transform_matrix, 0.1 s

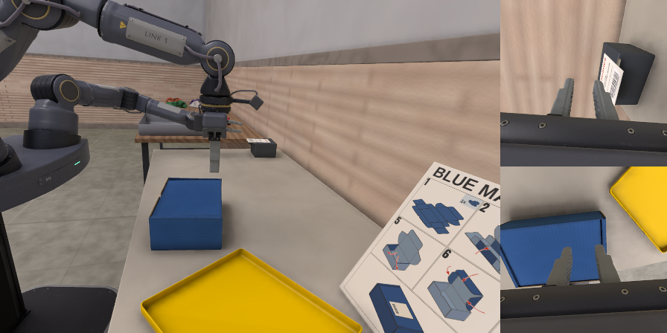R 634 -197 197, 0 0 -100, 4 -100 0, 30. L 696 540 146, 98 16 -12, -12 -2 -99, 26. Base. Camera 678 -796 397, 6 95 -32, 100 -4 6
right matrix: 0.999 0.043 0.001 0.634 0.043 -0.999 -0.005 -0.197 0.001 0.005 -1.000 0.197; gripper: 0.030
left matrix: 0.165 -0.121 0.979 0.696 -0.986 -0.018 0.164 0.540 -0.003 -0.993 -0.122 0.146; gripper: 0.026
base: 0.000 0.000 0.000

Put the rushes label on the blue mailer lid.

right matrix: 0.999 0.043 0.001 0.634 0.043 -0.999 -0.003 -0.197 0.001 0.003 -1.000 0.197
left matrix: 0.165 -0.122 0.979 0.696 -0.986 -0.017 0.164 0.540 -0.004 -0.992 -0.123 0.146
base: -0.014 0.026 -0.003
